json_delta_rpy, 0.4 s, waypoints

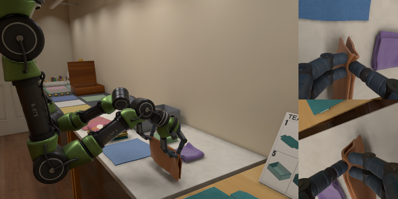R 569 -263 132, 29 0 -96, -93 24 -29, 0, tips 0 -9 142, 12 8 144, -12 7 144. L 572 -46 133, 30 0 -95, 95 0 30, 1, tips 0 9 142, 12 -9 144, -12 -8 144. Base. Camera 54 -1006 538, 47 86 -21, 88 -48 -3

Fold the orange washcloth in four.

{"right": {"position": {"x": 32.6, "y": -0.5, "z": -3.2}, "rotation": {"roll": 0.0, "pitch": -11.3, "yaw": 0.0}, "thumb": {"thumb_x": 0.0, "thumb_y": 24.1, "thumb_z": -15.1}, "index": {"index_x": 0.0, "index_y": -19.1, "index_z": -9.7}, "middle": {"middle_x": 0.0, "middle_y": -19.3, "middle_z": -9.9}}, "left": {"position": {"x": 30.0, "y": 0.4, "z": -2.9}, "rotation": {"roll": 0.0, "pitch": -11.2, "yaw": 0.0}, "grip": 0.00, "thumb": {"thumb_x": 0.0, "thumb_y": -24.5, "thumb_z": -14.9}, "index": {"index_x": 0.0, "index_y": 18.2, "index_z": -9.1}, "middle": {"middle_x": 0.0, "middle_y": 18.8, "middle_z": -9.5}}}
